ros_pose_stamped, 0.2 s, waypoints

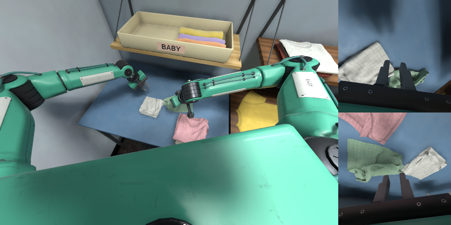R 486 -126 142, 41 15 -90, -31 95 1, 22. L 664 40 111, 15 -40 -90, 42 -80 42, 22. Base. Camera 122 -13 686, 49 -9 -87, -18 -98 0
right_pose: {position: {x: 0.4858, y: -0.1263, z: 0.1422}, orientation: {x: -0.151, y: 0.963, z: 0.042, w: 0.219}}
right_gripper: {position: 0.0218}
left_pose: {position: {x: 0.6639, y: 0.0405, z: 0.1114}, orientation: {x: 0.949, y: 0.226, z: 0.030, w: 0.217}}
left_gripper: {position: 0.0217}
base: {forward: 0.0000, left: 0.0000, turn_left: 0.000}

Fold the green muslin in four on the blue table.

right_pose: {position: {x: 0.4762, y: -0.1728, z: 0.1443}, orientation: {x: -0.195, y: 0.954, z: 0.041, w: 0.222}}
left_pose: {position: {x: 0.6632, y: 0.0324, z: 0.1123}, orientation: {x: 0.932, y: 0.279, z: 0.024, w: 0.230}}
base: {forward: 0.0001, left: 0.0000, turn_left: 0.000}
